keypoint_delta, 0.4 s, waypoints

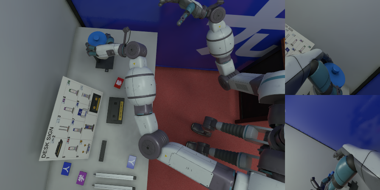R 138 727 586, -81 -13 -58, -58 -4 82, 119, tips 21 -14 152, 30 130 154, 6 130 155. L -240 825 484, -48 51 71, 84 4 54, 93, tips 25 -3 154, 31 -117 154, 7 -117 154. Camera 1847, 0 98 22, 100 0 0

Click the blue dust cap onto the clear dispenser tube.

R498501501501499500501500500 L498494501488500492513503508t500458496i498528500m500512500
